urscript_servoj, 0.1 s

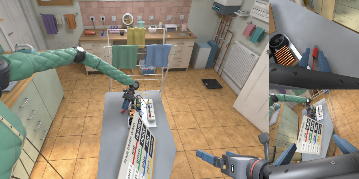R joints 64 37 -40 79 -71 98 -38, 888 -224 1359, -17 75 -64, 95 -5 -31, 110. L joints 65 56 -100 69 129 -85 23, 680 491 891, -51 -55 -66, -49 82 -31, 26. Torso joints 911. Base. Camera 582 -428 1837, 15 76 -63, 98 -19 1
servoj([1.1234, 0.6430, -0.6920, 1.3729, -1.2355, 1.7103, -0.6713]) # right
rq_move(0) # right
servoj([1.1377, 0.9855, -1.7517, 1.2060, 2.2552, -1.4895, 0.3980]) # left
rq_move(195) # left
set_torso([0.911])
set_base([0.000, 0.000, 0.0000])

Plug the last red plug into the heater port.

servoj([1.1237, 0.6427, -0.6922, 1.3734, -1.2357, 1.7100, -0.6705]) # right
servoj([1.1250, 0.9778, -1.7491, 1.1956, 2.2519, -1.4832, 0.3927]) # left
set_base([0.000, 0.000, 0.0001])
